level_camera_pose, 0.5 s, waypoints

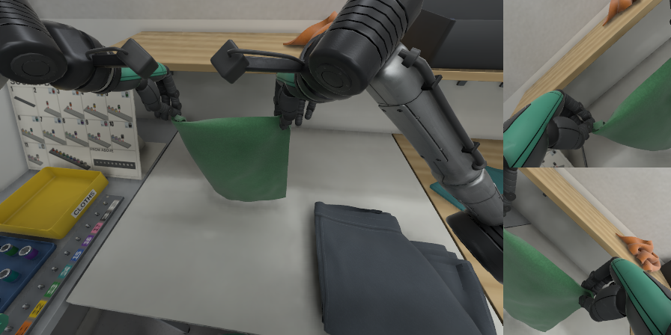R 56 207 322, -2 97 23, -6 -23 97, 0, tips 16 43 123, 23 54 126, 5 53 125, -12 48 122, -28 50 109. L -163 207 352, 5 97 23, -24 24 -94, 0, tips 19 -55 118, 21 -62 128, 5 -43 120, -13 -47 121, -27 -49 109. Base. Head 8 38. Camera 1295, -1 71 70, 100 2 0
R514552331498597523494477597000t500500500i500500500m500500500r500500500l500500500 L459552338505597523476524406000t500500500i500500500m500500500r500500500l500500500 B500500500 E500500

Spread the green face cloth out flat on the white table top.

Rt504533481i496477489m500490495r500501500 Lt501480487i498529487
